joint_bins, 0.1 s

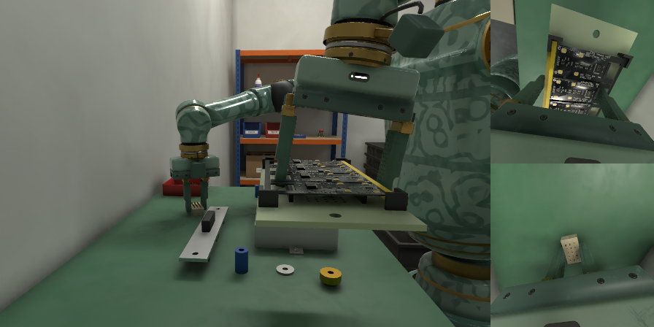R joints 91 6 -95 50 -122 94 85, 619 -70 19, -1 0 -100, -93 -37 1, 27. L joints 120 79 -103 131 122 -104 -10, 407 335 174, 14 -1 -99, 99 -7 14, 96. Torso joints 250. Base. Camera 498 654 249, 0 -99 -17, -100 0 0

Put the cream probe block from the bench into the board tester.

128 128 128 127 128 128 127 0 128 128 128 128 128 128 128 200 128 128 128 128
